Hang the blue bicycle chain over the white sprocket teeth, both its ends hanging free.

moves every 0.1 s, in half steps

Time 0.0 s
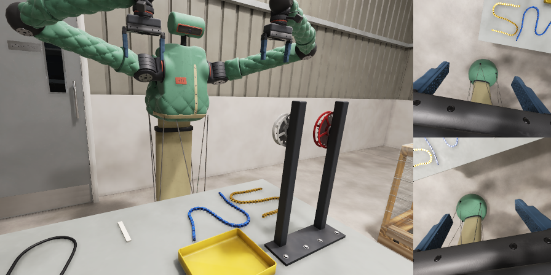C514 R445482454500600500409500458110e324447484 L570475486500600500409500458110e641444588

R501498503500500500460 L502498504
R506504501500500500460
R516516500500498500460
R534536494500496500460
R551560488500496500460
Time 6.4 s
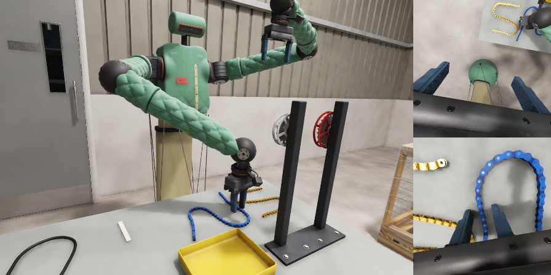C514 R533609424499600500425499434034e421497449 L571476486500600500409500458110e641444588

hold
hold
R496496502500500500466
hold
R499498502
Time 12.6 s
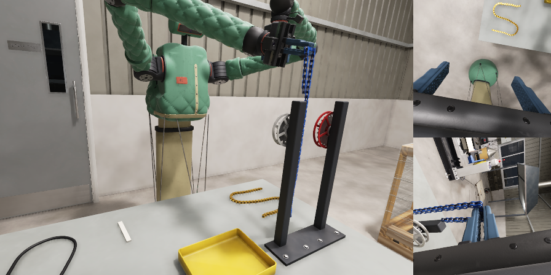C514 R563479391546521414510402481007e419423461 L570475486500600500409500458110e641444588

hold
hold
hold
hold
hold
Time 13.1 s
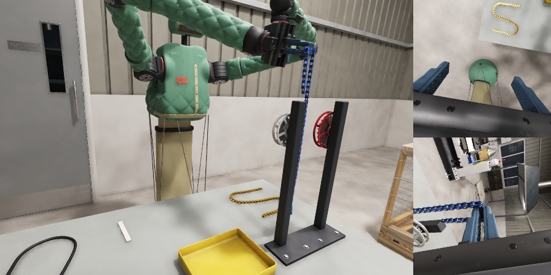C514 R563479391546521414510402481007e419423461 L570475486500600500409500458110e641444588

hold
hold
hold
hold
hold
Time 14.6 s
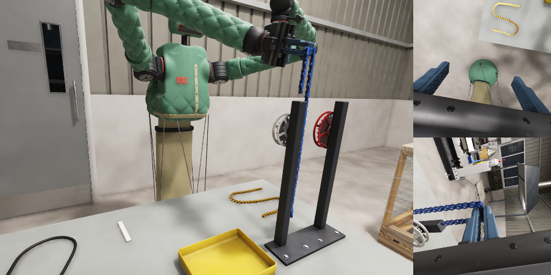C514 R563479391546521414510402481007e419423461 L570475486500600500409500458110e641444588

hold
hold
hold
hold
hold
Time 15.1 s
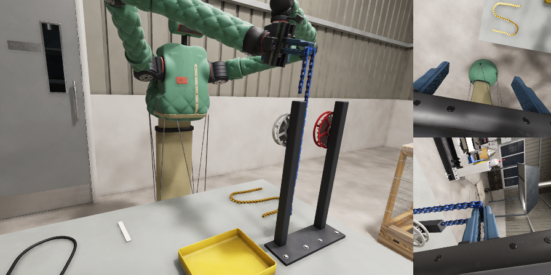C514 R563479391546521414510402481007e419423461 L570475486500600500409500458110e641444588

hold
hold
hold
hold
hold
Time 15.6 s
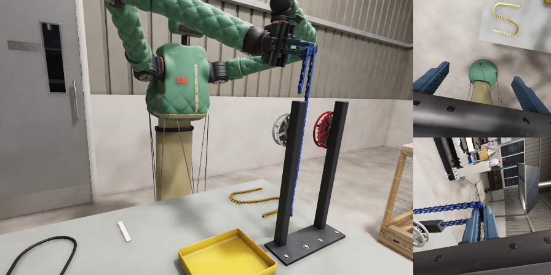C514 R563479391546521414510402481007e419423461 L570475486500600500409500458110e641444588

hold
hold
hold
R490496497
R482494492499502497500
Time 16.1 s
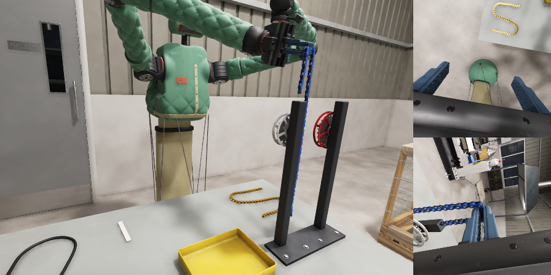C514 R562478390546521414510402481007e419423461 L570475486500600500409500458110e641444588

R470494488
R460496482
R451496477501500498500
R449498476505500496500
R447504476509502492500
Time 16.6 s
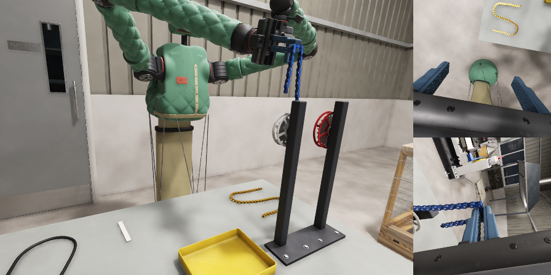C514 R551479384546522414507402479007e409424460 L570475486500600500409500458110e641444588

R443510474511504488500
R435518469512506486500
R431528467515506486500
R426540464517506482500
R425552462518506480500
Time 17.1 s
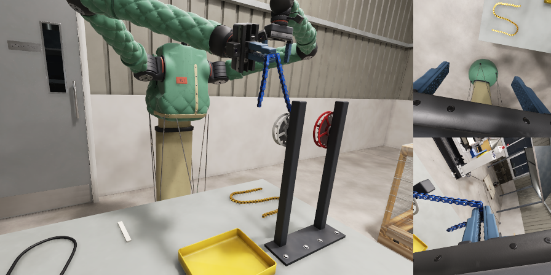C514 R534487375545528415492407465007e394432458 L570475486500600500409500458110e641444588

R427566463522508478500
R436572470522510478500
R447582476522510478500
R458588481521510480500e491570483
R472594489524512479500e506570482
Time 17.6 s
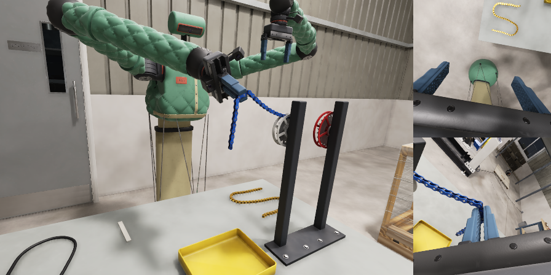C514 R520510367544537418470420448007e382449454 L570475486500600500409500458110e641444588

R482598494525514477500e513574482
R499596502525514477500e524576482
R509596508525514477500e533576482
R522594515525516477500e542576483
R530582520522516478500e550566485
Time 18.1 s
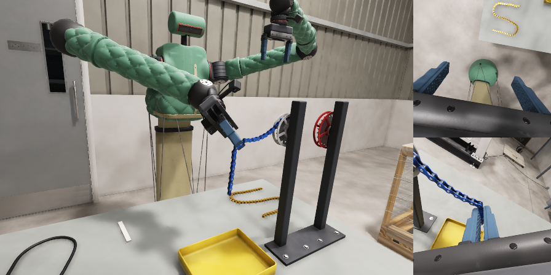C514 R522537368541547422447442438007e384467451 L570475486500600500409500458110e641444588

R537570524522516478500e556562486
R546564529524516479500
R549550531521516480500
R548540530516516479500
R541522526511514481500
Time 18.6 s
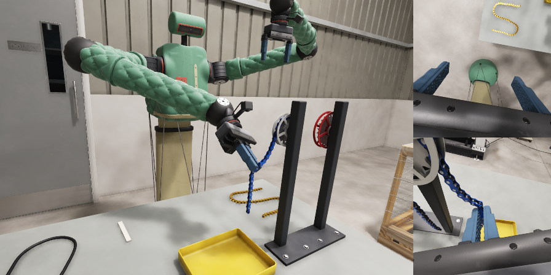C514 R533551374539553425430464438007e395480448 L570475486500600500409500458110e641444588

R534516522509510484500
R522506515506506490500
R511502509501504494500
R503498506500502496500
hold
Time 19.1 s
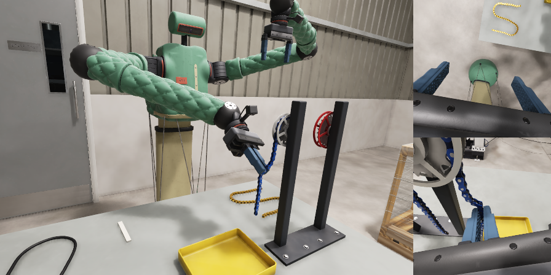C514 R539554378540553425423474441007e399486448 L570475486500600500409500458110e641444588

R497496501
hold
hold
hold
hold
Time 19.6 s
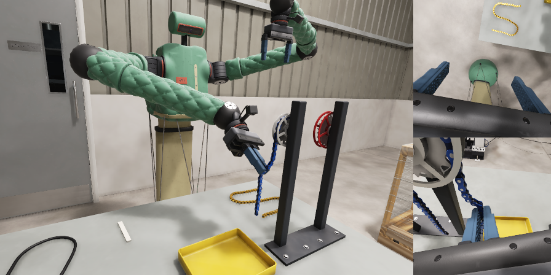C514 R539554378540553425424474441007e399486448 L570475486500600500409500458110e641444588

hold
hold
hold
hold
hold
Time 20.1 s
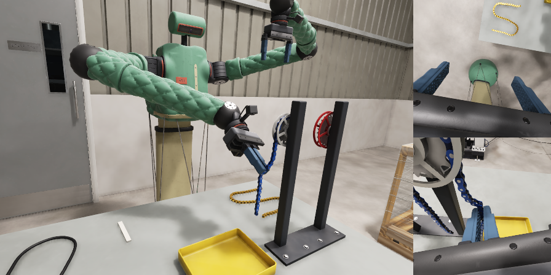C514 R539554378540553425424474441007e399486448 L570475486500600500409500458110e641444588

hold
hold
hold
hold
hold
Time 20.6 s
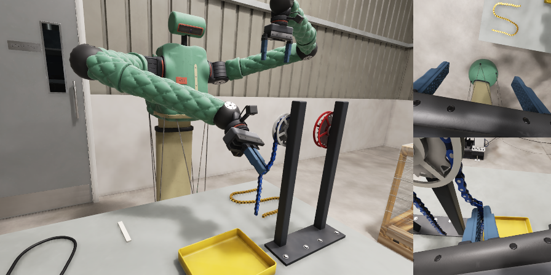C514 R539554378540553425424474441007e399486448 L570475486500600500409500458110e641444588

hold
hold
hold
hold
hold
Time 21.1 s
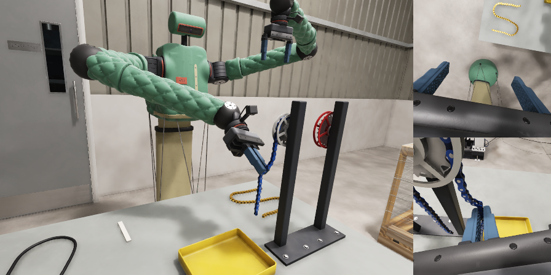C514 R539554378540553425424474441007e399486448 L570475486500600500409500458110e641444588

R496496502500500500525
hold
hold
hold
hold
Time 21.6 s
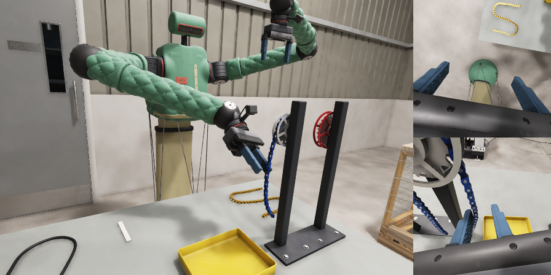C514 R539554378540553425424474441032e399486448 L570475486500600500409500458110e641444588

R494494506
R489488515
R477474528
R463462541
R447452543
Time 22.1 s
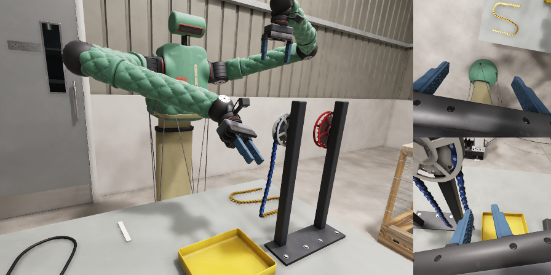C514 R533548385540553425424474441032e393483449 L570475486500600500409500458110e641444588

R436446544
R433448536
R439454525
R454466515
R470478508
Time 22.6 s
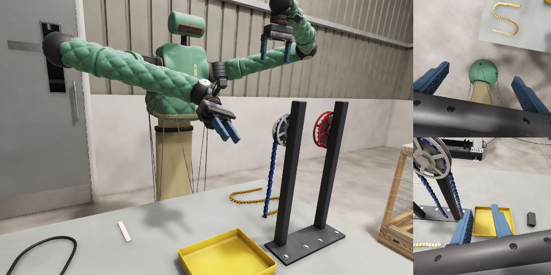C514 R520537391540553425424474441032e376477452 L570475486500600500409500458110e641444588

R484488504
L501498503
hold
hold
hold
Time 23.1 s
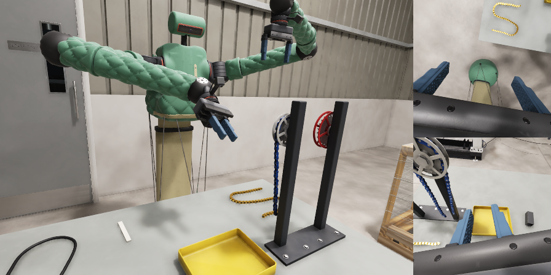C514 R518536392540553425424474441032e374476452 L570475486500600500409500458110e641444588

hold
hold
R501498503
R502498504
hold
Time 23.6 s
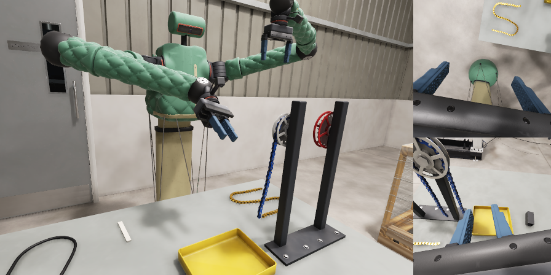C514 R518536392540553425424474441032e374476452 L570475486500600500409500458110e641444588

hold
hold
L496496502
hold
hold
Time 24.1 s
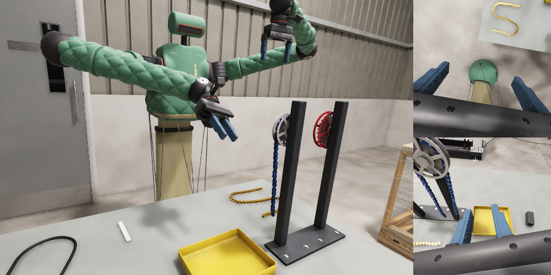C514 R518536392540553425424474441032e374476452 L570475486500600500409500458110e641444588

hold
hold
hold
hold
hold
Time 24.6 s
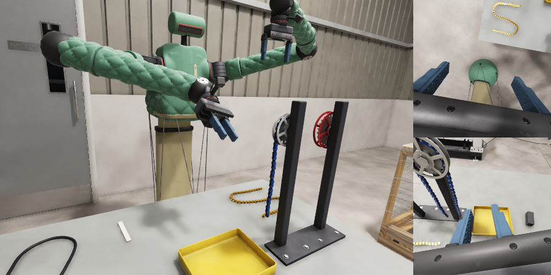C514 R518536392540553425424474441032e374476452 L570475486500600500409500458110e641444588

hold
hold
hold
hold
hold
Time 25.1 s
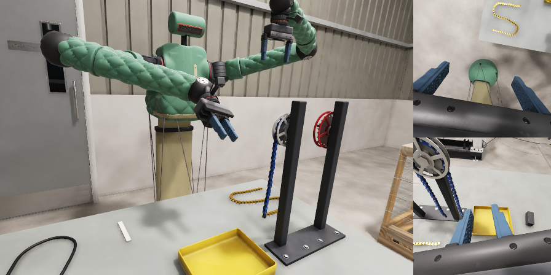C514 R518536392540553425424474441032e374476452 L570475486500600500409500458110e641444588

hold
hold
hold
hold
hold
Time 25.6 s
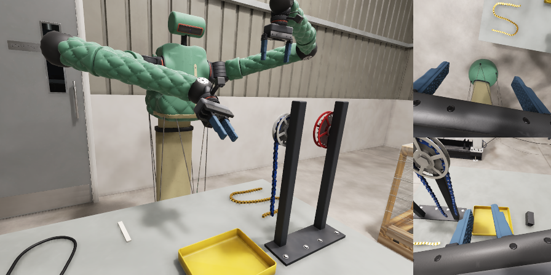C514 R518536392540553425424474441032e374476452 L570475486500600500409500458110e641444588

hold
hold
hold
hold
hold
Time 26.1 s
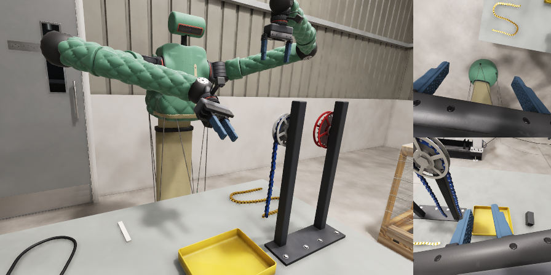C514 R518536392540553425424474441032e374476452 L570475486500600500409500458110e641444588

hold
hold
hold
hold
hold
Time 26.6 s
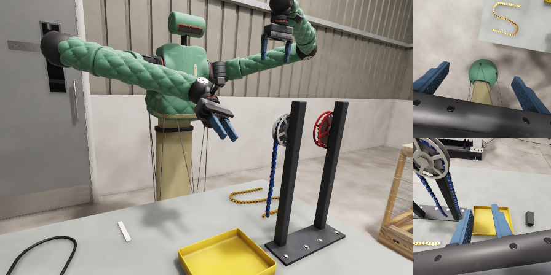C514 R518536392540553425424474441032e374476452 L570475486500600500409500458110e641444588

hold
hold
hold
hold
hold
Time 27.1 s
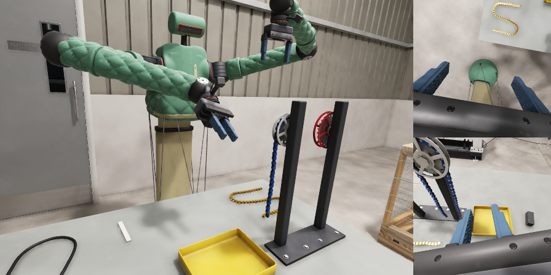C514 R518536392540553425424474441032e374476452 L570475486500600500409500458110e641444588

done
